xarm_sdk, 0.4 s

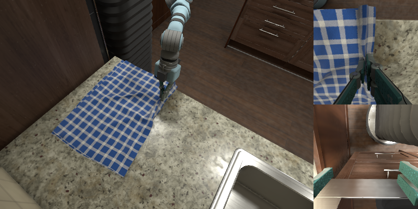R 222 -252 876, 0 0 -100, 0 100 0, 120. L 378 572 946, 20 7 -98, -3 100 7, 2. Camera 747 768 1527, -46 -28 -85, -57 82 3
right.set_servo_cartesian([222.4, -252.4, 876.1, -180.0, 0.0, 180.0])
right.set_gripper_position(850)
left.set_servo_cartesian([377.6, 572.0, 945.6, 176.1, 11.8, -178.9])
left.set_gripper_position(14)

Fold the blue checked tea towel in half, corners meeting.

right.set_servo_cartesian([222.4, -252.5, 876.1, -180.0, 0.0, 180.0])
left.set_servo_cartesian([377.4, 576.2, 952.1, 176.1, 11.8, -178.9])
left.set_gripper_position(1)
